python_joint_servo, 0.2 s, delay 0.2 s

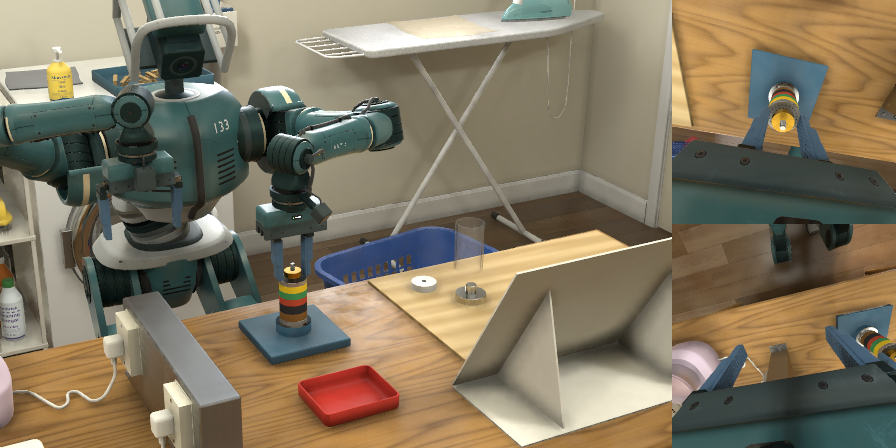R joints 126 47 -98 111 -60 98 -115, 375 -181 208, 0 0 -100, 0 100 0, 110. L joints 105 15 -93 76 104 -95 -120, 503 39 133, -1 1 -100, -3 -100 -1, 39. Torso joints 257. Base. Camera 2027 -637 902, -83 41 -38, 45 90 0
right.servo_j([2.207, 0.815, -1.718, 1.944, -1.051, 1.711, -2.008])
right.gripper.move(0.110)
left.servo_j([1.836, 0.262, -1.617, 1.327, 1.820, -1.664, -2.101])
left.gripper.move(0.039)
torso.move(0.257)
base.move(0.000, 0.000, 0.000)

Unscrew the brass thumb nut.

right.servo_j([2.208, 0.816, -1.718, 1.944, -1.050, 1.712, -2.008])
left.servo_j([1.807, 0.267, -1.572, 1.335, 1.784, -1.687, -2.629])
left.gripper.move(0.022)
